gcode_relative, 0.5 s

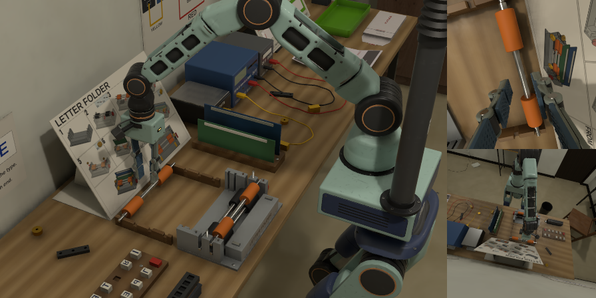R 566 179 85, 0 1 -100, 100 1 0, 32. Base. Camera -250 1302 1150, 38 -72 -58, -89 -46 0

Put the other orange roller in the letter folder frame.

G91 G1 X1.3 Y-0.4 Z-41.8 A-0.4 B-0.2 C-0.5 S32.2
